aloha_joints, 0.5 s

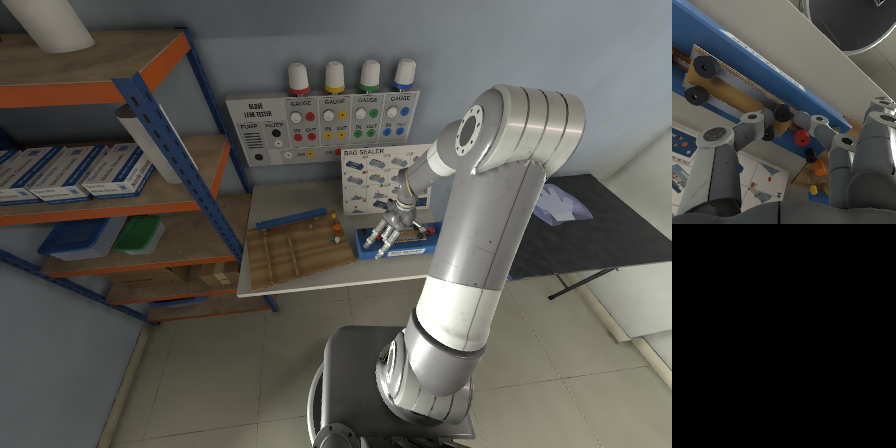R joints 15 29 9 117 -17 41 -141, 533 -59 951, 0 0 -100, -63 77 0, 27, tips 0 -27 176, 30 115 165, 0 24 178, -30 118 163. Torso joints 820. Base. Camera 15 158 1683, 61 1 -79, 2 -100 0
[0.255, 0.502, 0.151, 2.035, -0.304, 0.710, -2.465, 0.18, 0.000, -0.027, 0.176, 0.030, 0.115, 0.165, 0.000, 0.024, 0.178, -0.030, 0.118, 0.163, 0.820, 0.000, 0.000, 0.000]

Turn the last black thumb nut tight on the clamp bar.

[0.237, 0.504, 0.130, 2.035, -0.288, 0.707, -2.345, 0.01, 0.000, -0.012, 0.172, 0.030, 0.118, 0.163, 0.000, 0.003, 0.171, -0.030, 0.119, 0.163, 0.820, 0.000, 0.000, 0.000]
